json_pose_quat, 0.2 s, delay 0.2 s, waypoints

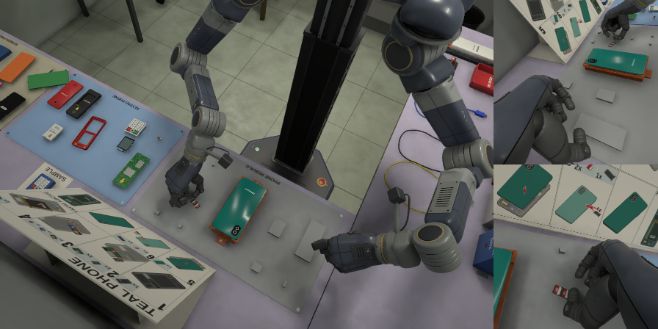R 518 -114 18, 12 21 -97, 93 -37 4, 7, tips 17 31 107, 18 63 108, 7 43 74, -10 40 66, -21 39 59. L 460 253 117, -29 -29 -91, -71 71 0, 17, tips 17 -24 106, 17 -69 108, 6 -43 74, -10 -41 66, -21 -39 59. Base. Camera 774 166 880, -44 -21 -87, -50 86 5
{"right": {"position": [0.518, -0.114, 0.018], "rotation": [0.053, -0.819, -0.560, -0.110], "gripper": 0.007, "thumb": [0.017, 0.031, 0.107], "index": [0.018, 0.063, 0.108], "middle": [0.007, 0.043, 0.074], "ring": [-0.010, 0.040, 0.066], "little": [-0.021, 0.039, 0.059]}, "left": {"position": [0.460, 0.253, 0.117], "rotation": [0.193, 0.373, -0.904, 0.081], "gripper": 0.017, "thumb": [0.017, -0.024, 0.106], "index": [0.017, -0.069, 0.108], "middle": [0.006, -0.043, 0.074], "ring": [-0.010, -0.041, 0.066], "little": [-0.021, -0.039, 0.059]}, "base": [0.000, 0.000, 0.000]}

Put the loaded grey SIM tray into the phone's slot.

{"right": {"position": [0.510, -0.118, 0.030], "rotation": [0.091, -0.810, -0.562, -0.140], "gripper": 0.006, "index": [0.017, 0.063, 0.108], "middle": [0.006, 0.043, 0.074]}, "left": {"position": [0.461, 0.252, 0.117]}, "base": [0.000, 0.000, 0.001]}
